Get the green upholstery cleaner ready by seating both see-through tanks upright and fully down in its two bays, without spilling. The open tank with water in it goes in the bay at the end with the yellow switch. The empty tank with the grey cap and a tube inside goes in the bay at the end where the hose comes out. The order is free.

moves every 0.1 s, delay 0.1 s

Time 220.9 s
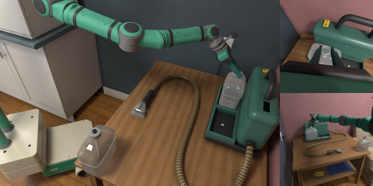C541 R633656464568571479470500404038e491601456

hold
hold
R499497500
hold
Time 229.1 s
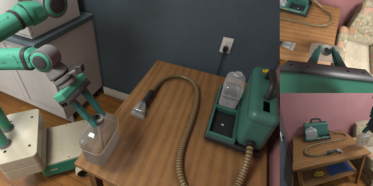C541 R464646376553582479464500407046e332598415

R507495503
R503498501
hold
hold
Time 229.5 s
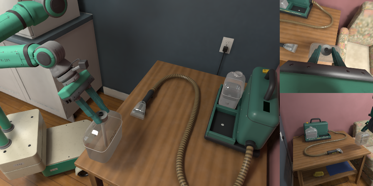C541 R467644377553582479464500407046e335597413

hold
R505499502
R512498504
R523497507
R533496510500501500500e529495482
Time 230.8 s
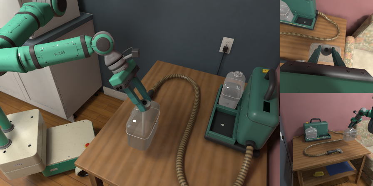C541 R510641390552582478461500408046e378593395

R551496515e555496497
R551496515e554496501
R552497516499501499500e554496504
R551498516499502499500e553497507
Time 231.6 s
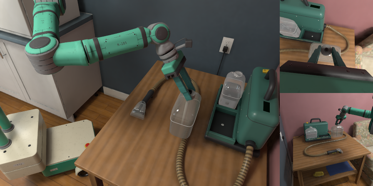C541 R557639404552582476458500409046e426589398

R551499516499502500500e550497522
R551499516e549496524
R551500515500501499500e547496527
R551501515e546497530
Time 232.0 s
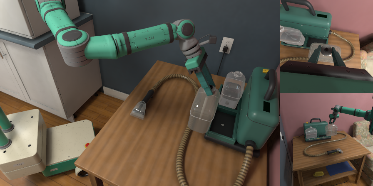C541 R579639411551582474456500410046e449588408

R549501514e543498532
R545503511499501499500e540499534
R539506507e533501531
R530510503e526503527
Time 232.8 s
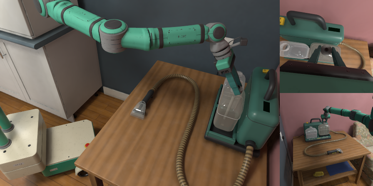C541 R610646417551582474454500411046e477589431

R500512502
R500513501
R500513500
R499512499
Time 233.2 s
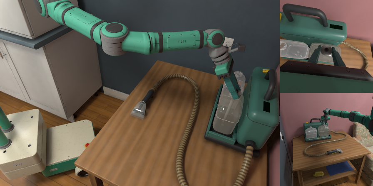C541 R611652418551582474455500411046e477592432

R499510498
R499507499
R499503500
R500502500
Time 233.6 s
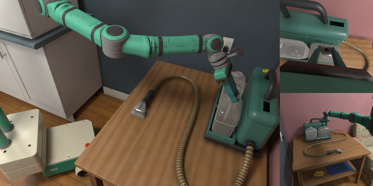C541 R610656417551582474455500411046e477595432

R500502500
hold
R500499500
hold
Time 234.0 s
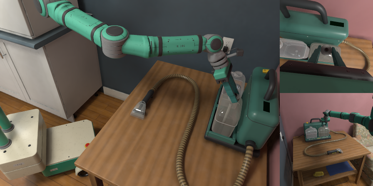C541 R610656417551582474454500411046e477595432

hold
hold
R500500500500500500536
hold
hold
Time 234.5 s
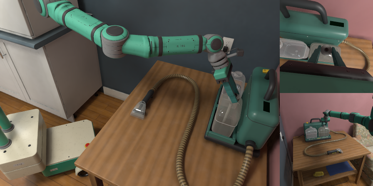C541 R610656417551582474454500411061e477595432

hold
hold
R498498501
R495494502
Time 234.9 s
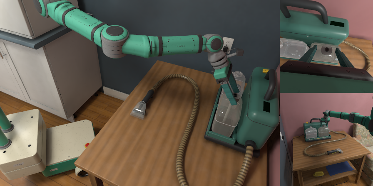C541 R610656418551582474455500411082e477595432

R489485504
R484476508
R480467510
R478461512e483480480
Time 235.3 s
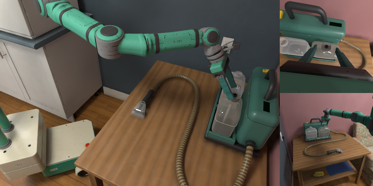C541 R605648420551582473454500411082e473593427

R479462512e485478483
R482467511
R488476507
R493485504
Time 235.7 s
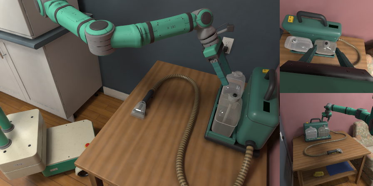C541 R596633425552581473454500411082e467585420

R496493502
hold
hold
hold
hold
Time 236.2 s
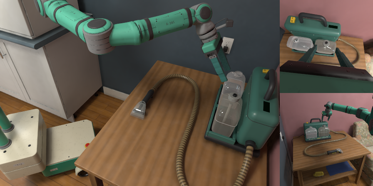C541 R595630425551582474454500411082e465583419

hold
hold
hold
hold
R500499500
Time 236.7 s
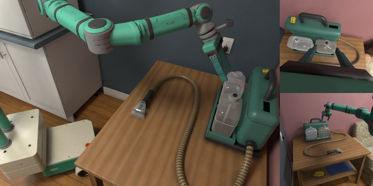C541 R595630426551582474455500411082e466583419

hold
R500500500
R501500501
hold
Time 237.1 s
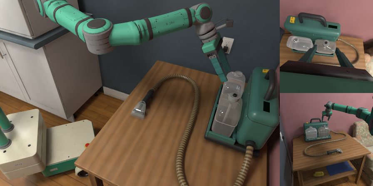C541 R595630425551582474454500411082e465583419

hold
hold
hold
hold
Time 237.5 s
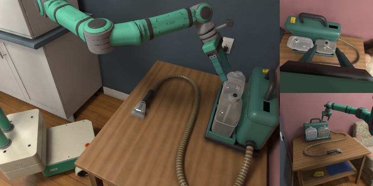C541 R595630426551582474455500411082e466583419

done
